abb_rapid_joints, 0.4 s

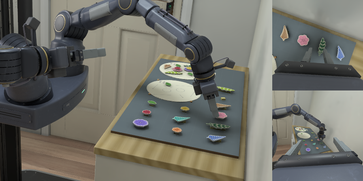R joints -64 -60 -70 100 7 71 78, 353 -372 307, 51 86 -7, 81 -45 38, 110. L joints -29 72 -7 44 -30 60 54, 681 -38 68, 36 11 -93, 28 -96 -1, 37. Torso joints 457. Base. Camera 724 -1320 653, -22 89 -39, 96 27 8
T_ROB_R: MoveAbsJ [-64.5,-59.7,-70.5,99.9,6.5,70.6,78.1], vmax, fine, tool0;
T_ROB_R: g_MoveTo 110.0;
T_ROB_L: MoveAbsJ [-29.1,71.7,-7.3,43.6,-29.8,60.1,53.5], vmax, fine, tool0;
T_ROB_L: g_MoveTo 37.4;
Set_torso [457.2];
Set_base [0.0,0.0,0.0];

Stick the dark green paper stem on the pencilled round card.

T_ROB_L: MoveAbsJ [-27.4,73.6,-4.4,41.6,-30.1,57.2,44.2], vmax, fine, tool0;
